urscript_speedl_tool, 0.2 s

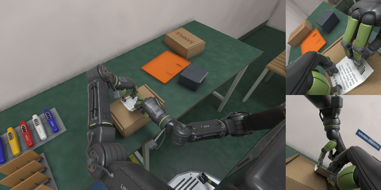R -38 586 420, -52 64 56, -36 -76 53, 0, tips 15 39 123, 23 53 125, 6 53 124, -10 43 57, -22 41 52. L -86 600 484, -3 100 1, -81 -1 -59, 27, tips 15 -25 124, 23 -67 125, 6 -68 125, -10 -40 66, -22 -39 60. Base. Camera 1445, -2 77 64, 100 3 0

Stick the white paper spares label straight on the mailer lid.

speedl(in_tool([0.000, 0.000, 0.000, 0.00, 0.00, 0.00]), a=5) # right
rq_move(227) # right
set_thumb([-0.001, -0.034, 0.003]) # right
set_index([0.000, 0.032, 0.003]) # right
set_middle([0.000, 0.028, 0.003]) # right
set_ring([0.000, -0.003, 0.005]) # right
set_little([0.000, 0.000, 0.000]) # right
speedl(in_tool([0.000, 0.000, 0.000, 0.00, 0.00, 0.00]), a=5) # left
rq_move(174) # left
set_thumb([0.000, 0.000, 0.000]) # left
set_index([0.000, -0.005, 0.003]) # left
set_middle([0.000, -0.006, 0.004]) # left
set_ring([0.000, 0.000, 0.000]) # left
set_little([0.000, 0.000, 0.000]) # left
set_base([0.000, 0.000, 0.00])
